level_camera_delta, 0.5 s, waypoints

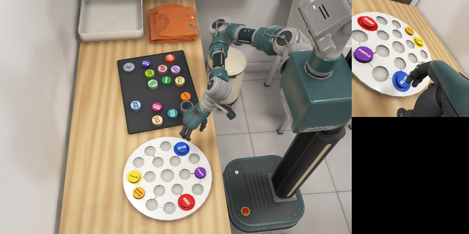R 65 1147 657, -1 100 0, -83 -1 -55, 50, tips 15 14 124, 24 79 125, 7 79 125, -10 41 63, -22 40 58. Base. Camera 1232, -1 84 54, 100 1 0

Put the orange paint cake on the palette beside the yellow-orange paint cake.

R472511699500531499501t500500500m500500500r500499502l501500501 B500500500
